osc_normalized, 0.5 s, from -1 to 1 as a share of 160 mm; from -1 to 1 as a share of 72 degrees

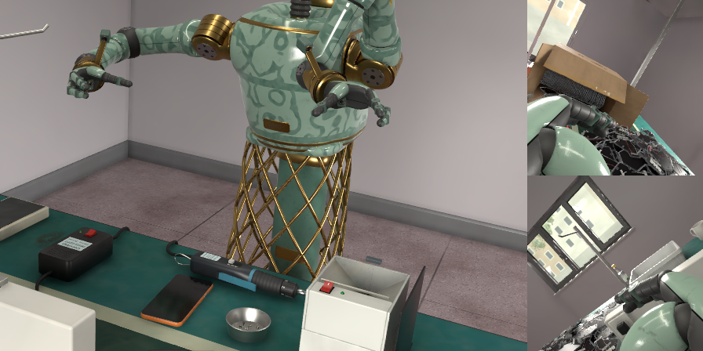R 409 -233 308, 27 96 -2, 96 -27 1, 81, tips 13 -10 103, 18 89 104, 3 90 105. L 446 235 353, 97 14 -21, 12 -99 -9, 81, tips 13 10 103, 18 -89 104, 3 -89 105. Camera 1486 514 628, -87 -34 -34, -39 91 9

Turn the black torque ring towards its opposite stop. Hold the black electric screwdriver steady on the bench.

[0.000, 0.000, 0.000, 0.000, 0.000, 0.000, -1.00, 0.000, 0.000, 0.000, 0.000, 0.000, 0.000, 0.000, 0.000, 0.000, 0.023, -0.291, -0.437, 0.151, 0.429, -0.192, -1.00, 0.000, 0.000, 0.000, 0.000, 0.000, 0.000, 0.000, 0.000, 0.000]
